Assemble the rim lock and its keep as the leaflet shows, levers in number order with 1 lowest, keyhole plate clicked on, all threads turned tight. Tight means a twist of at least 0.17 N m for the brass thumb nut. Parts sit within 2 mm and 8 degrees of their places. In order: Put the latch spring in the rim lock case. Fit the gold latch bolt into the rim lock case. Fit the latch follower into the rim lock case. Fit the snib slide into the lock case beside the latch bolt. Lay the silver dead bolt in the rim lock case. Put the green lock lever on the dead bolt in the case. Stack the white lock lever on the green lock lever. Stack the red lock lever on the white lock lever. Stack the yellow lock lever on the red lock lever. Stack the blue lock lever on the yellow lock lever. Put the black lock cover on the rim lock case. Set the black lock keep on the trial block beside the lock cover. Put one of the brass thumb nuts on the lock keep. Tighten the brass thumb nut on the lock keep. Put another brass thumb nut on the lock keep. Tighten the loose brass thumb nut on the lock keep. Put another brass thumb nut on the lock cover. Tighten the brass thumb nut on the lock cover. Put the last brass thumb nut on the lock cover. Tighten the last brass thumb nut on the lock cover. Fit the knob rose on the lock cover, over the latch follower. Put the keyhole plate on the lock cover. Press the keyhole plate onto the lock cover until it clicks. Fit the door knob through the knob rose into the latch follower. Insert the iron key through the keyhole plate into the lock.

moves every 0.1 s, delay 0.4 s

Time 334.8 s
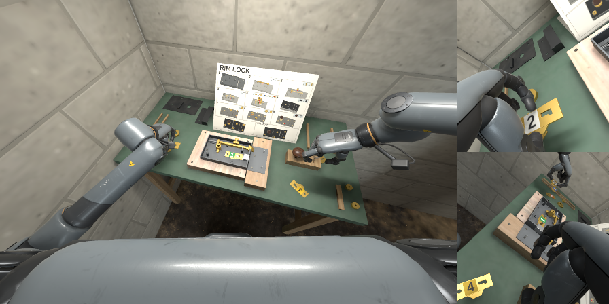C556 R571612312500600500403500524026t517517608i527575609m506544575r487540566e613510243 L439626343493600503495502400017t518477608i526432610m506455564r486458557e389600245

L552500495500501502500
L552500496501501502500e533508528
L552501496501500502500e535506527
L551502496501500502500e538505524
L550505496501500502500e538503520
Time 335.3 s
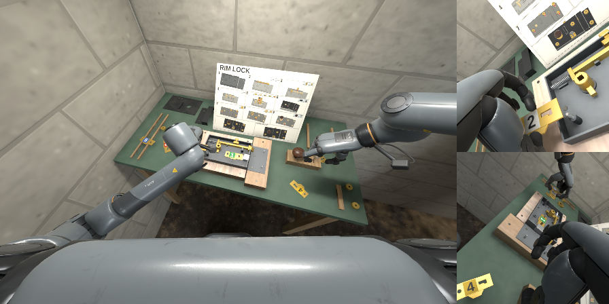C556 R571612312500600500403500524026t517517608i527575609m506544575r487540566e613510243 L467626341488599504494503400018t517477608i526432610m506455564r486458557e403608259

L543513496501500502500
L533520497
L518517498500501501500
L505509499
L499503500t501497498i500505498r500500499
